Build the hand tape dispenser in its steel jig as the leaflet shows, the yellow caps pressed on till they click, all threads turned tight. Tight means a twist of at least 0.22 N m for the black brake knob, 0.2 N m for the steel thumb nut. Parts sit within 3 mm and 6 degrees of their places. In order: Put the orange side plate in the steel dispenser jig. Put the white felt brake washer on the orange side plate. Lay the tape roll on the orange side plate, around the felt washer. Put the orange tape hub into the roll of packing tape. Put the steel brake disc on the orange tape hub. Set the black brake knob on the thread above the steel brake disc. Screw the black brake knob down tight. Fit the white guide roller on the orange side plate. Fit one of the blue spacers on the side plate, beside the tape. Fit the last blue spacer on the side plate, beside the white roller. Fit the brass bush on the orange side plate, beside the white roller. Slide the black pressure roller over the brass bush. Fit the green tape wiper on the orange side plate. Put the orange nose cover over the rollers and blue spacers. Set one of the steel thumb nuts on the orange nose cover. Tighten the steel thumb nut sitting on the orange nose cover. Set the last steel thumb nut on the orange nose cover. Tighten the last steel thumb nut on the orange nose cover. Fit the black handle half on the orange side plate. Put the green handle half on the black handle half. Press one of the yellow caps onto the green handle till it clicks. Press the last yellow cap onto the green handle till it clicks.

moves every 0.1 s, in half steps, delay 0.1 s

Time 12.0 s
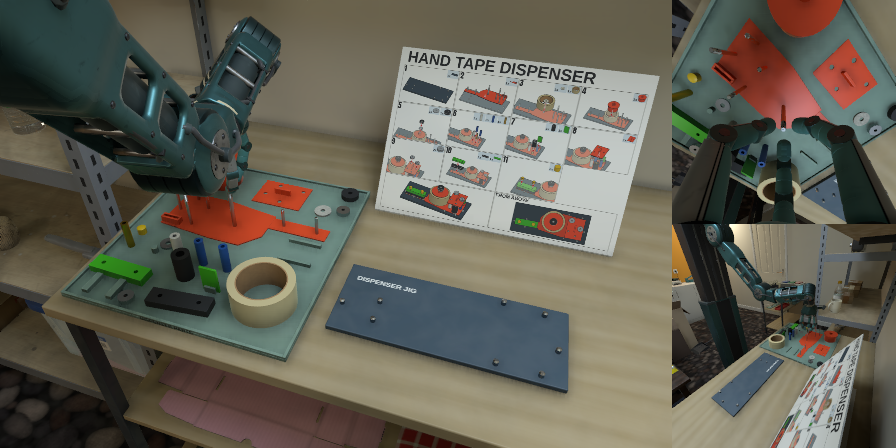C539 R452627438500600500600500490023t500480652i517510653m483510653e458573371

R501484501
R499492501
R499496501
hold
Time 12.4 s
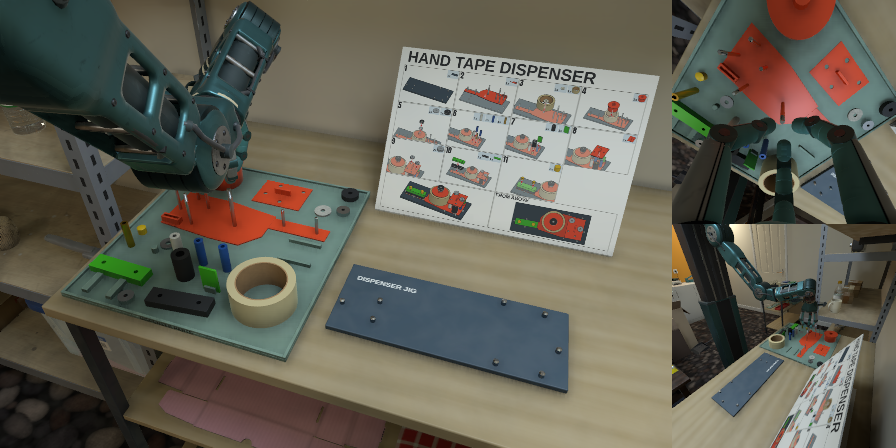C539 R453623438500600500600500490023t500480652i517510653m483510653e459573372

hold
R501510496
R502522493
R500538494
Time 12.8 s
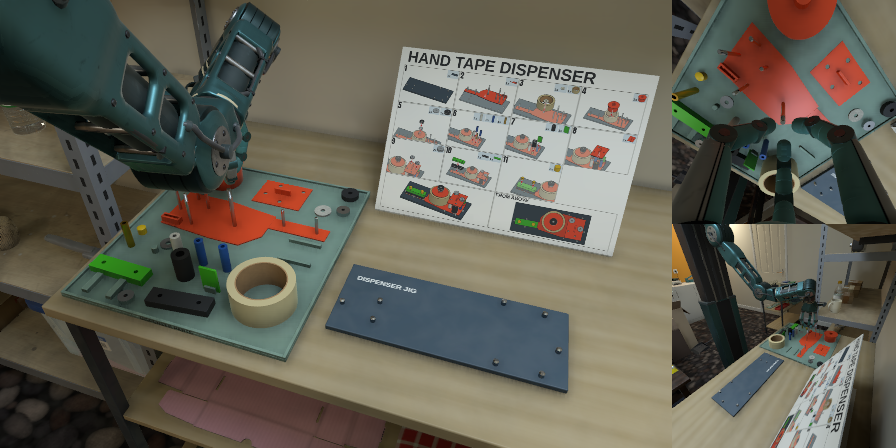C539 R452624438500600500600500490023t500480652i517510653m483510653e459573372

R500546497
R500546497
R500538500
R501528501
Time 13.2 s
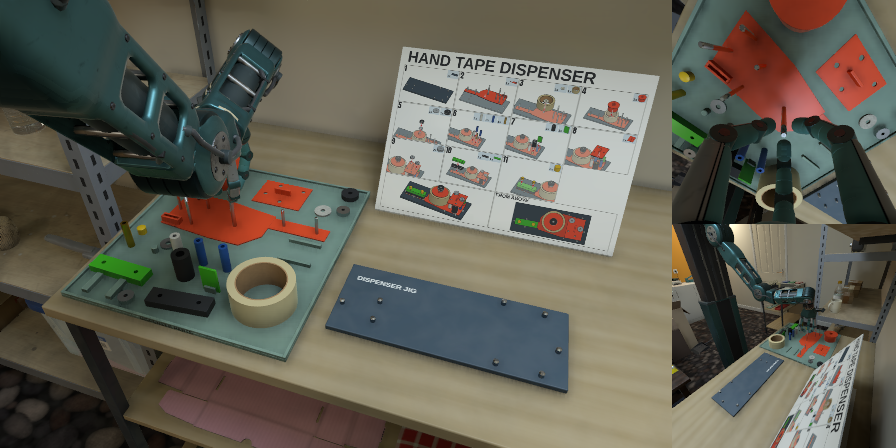C539 R452633437500600500600500490023t500480652i517510653m483510653e458574371

R500518500
hold
R500502500
hold
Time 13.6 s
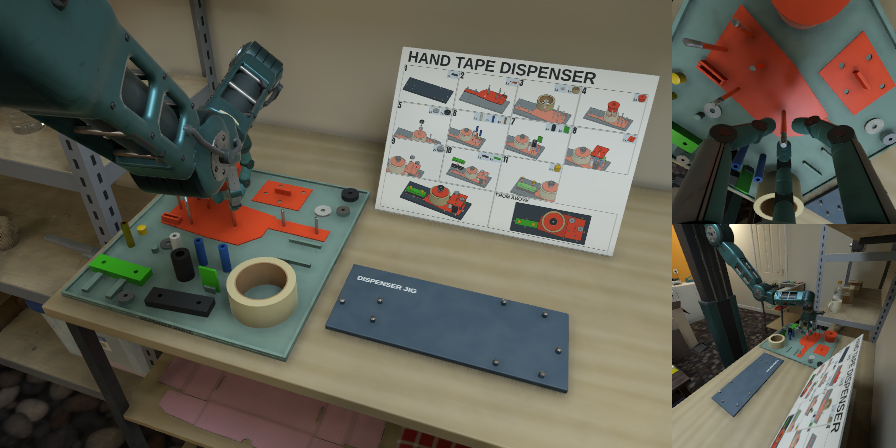C539 R453636437500600500600500490023t500480652i517510653m483510653e458574371

hold
Rt500503500i497498500m503498500
Rt500505500i495497500m505497500
Rt500505500
Rt500505500i495497500m505497500
Rt500505500i495497500m505497500
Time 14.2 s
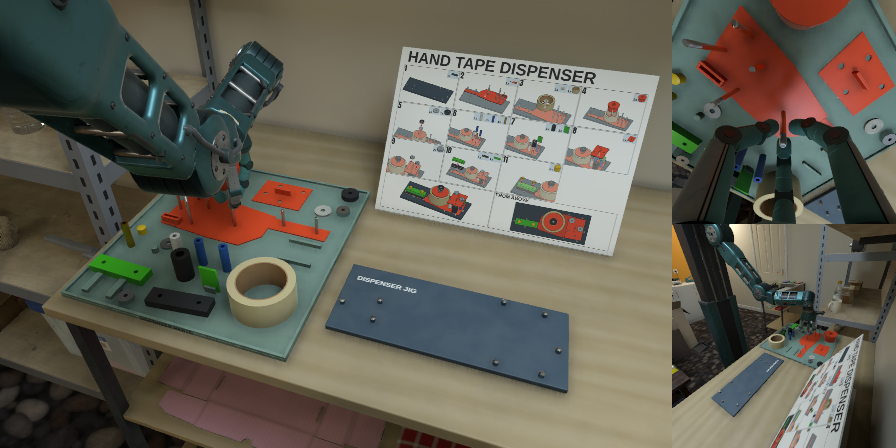C539 R453636437500600500600500490013t500485652i513507653m487507653e459573371

Rt500505500i495497500m505497500
Rt500505500i495497500m505497500
Rt500500499i495497499m501499499
Rt500506497i492495495m509495495
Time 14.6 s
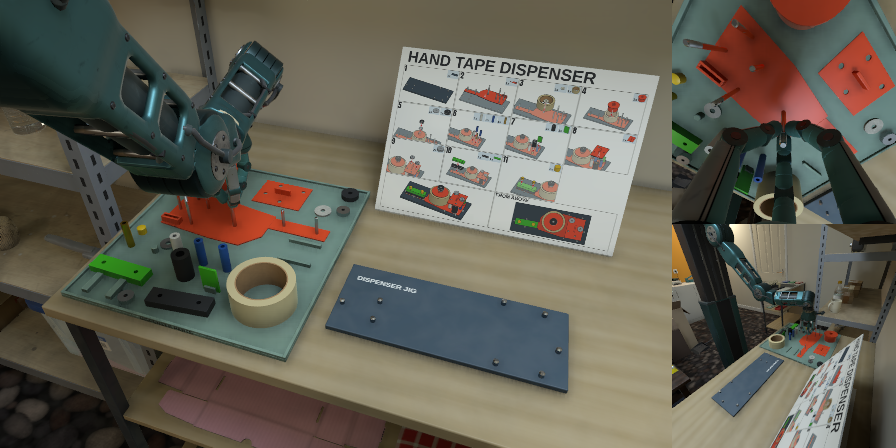C539 R453636437500600500600500490005t500489653i509505654m491505654e459573371

Rt500517489i478487483m523487483
Rt500522487i474485478m528484478
hold
Ri475486480
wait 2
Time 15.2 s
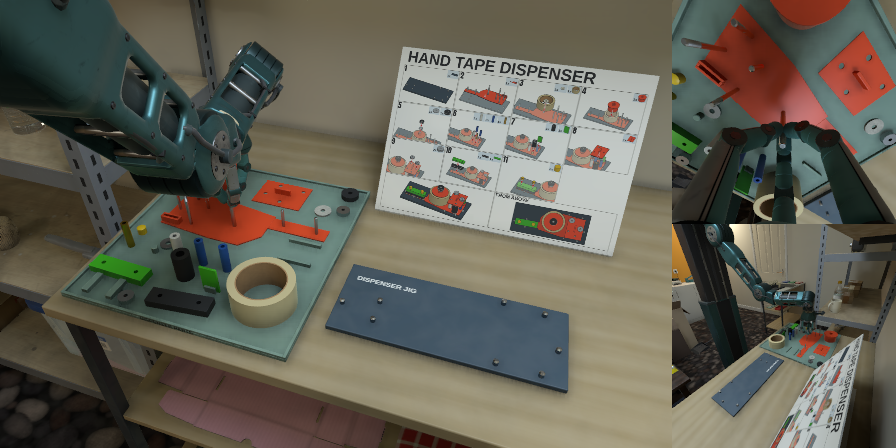C539 R453636437500600500600500490001t500490652i507504652m492505652e459573371

hold
R500498500
R500488500e500488500
R500472500e500472500
R500460500e500460500
R499456499e500458500
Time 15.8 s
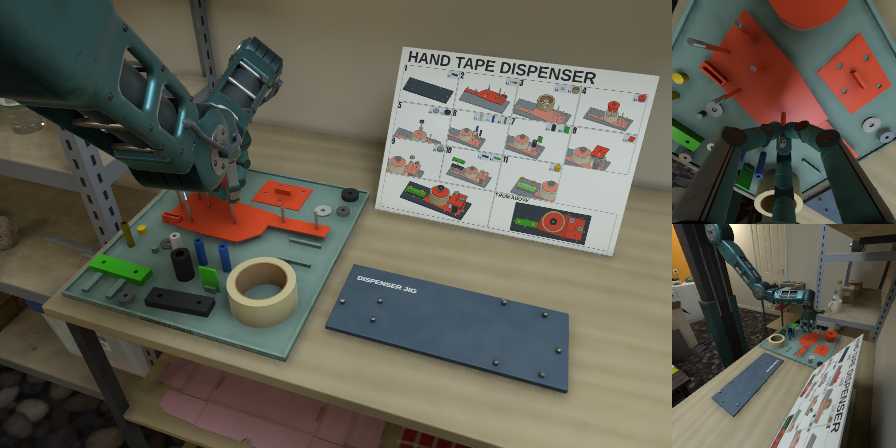C539 R453634438500600500600500490001t500490652i507504652m492505652e459571371

R499464499t500523485i473484477m529482476e500464500
R500480500t500527482i468481471m533480470e500480500
Rt500528481i467481469m534479468
Rm534479468
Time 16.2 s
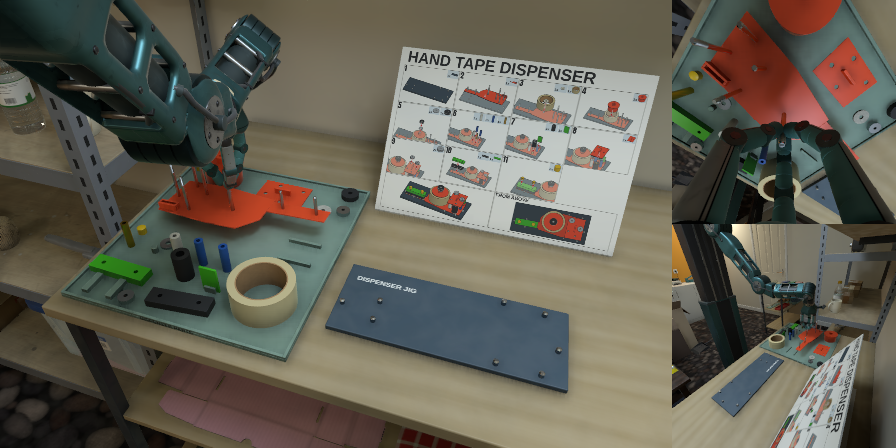C539 R452627437500600500600500490001t500490652i506504652m492504652e458564371

Rt500528480m534479468
hold
hold
R500492500500498500500
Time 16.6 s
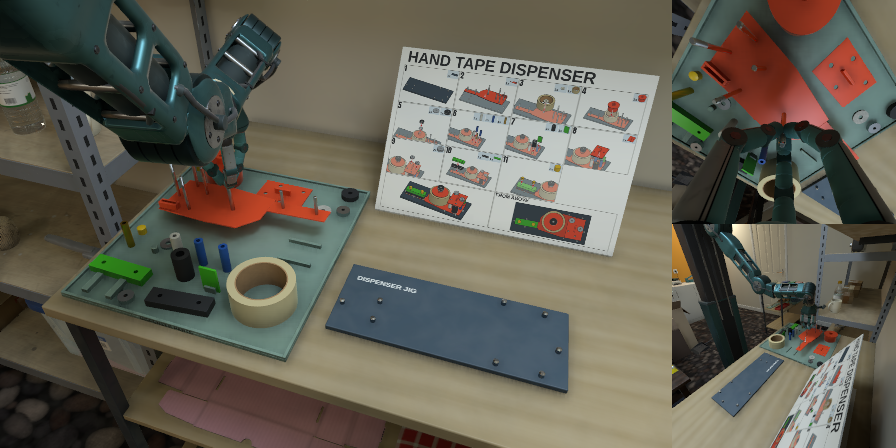C539 R453627438500600500600500490001t500490652i506504652m492504652e458564371

R500482500t500528481m534479468
R499468504500494500500m534479468
R500456508500490500500m534479468
R501448516503482500500m533479468
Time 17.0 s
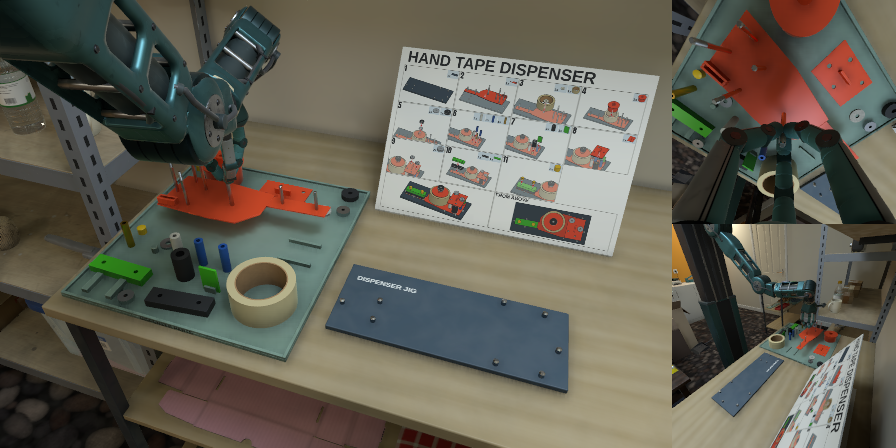C539 R452623438500600500600500493001t500490652i506504652m492504652e458563372

R501444521506472500500m533479468
R502458526508460500500m533479468
R504478530511452497500m533479469
R508494528514450495500m533479469
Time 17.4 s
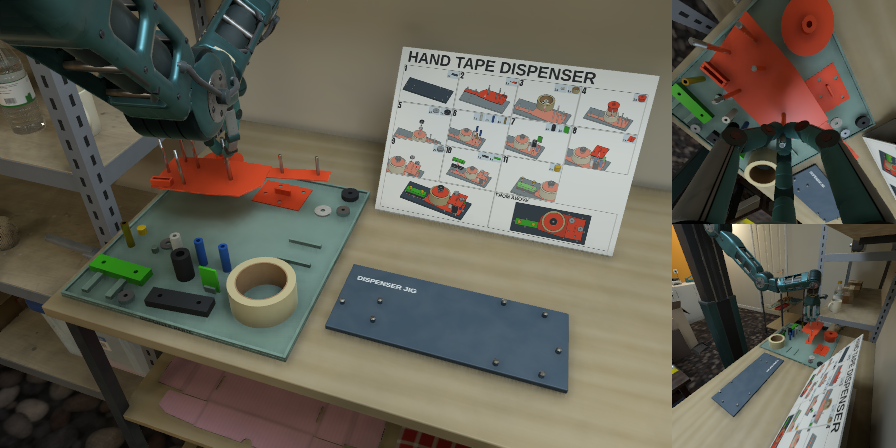C539 R453613442500600504599499513001t500490652i506504652m492504652e459558377

R509496527517448495500m533479469
R512498524517446492500m533479469
R514498523516446490500m533479469
R518498522514446489500m533479469
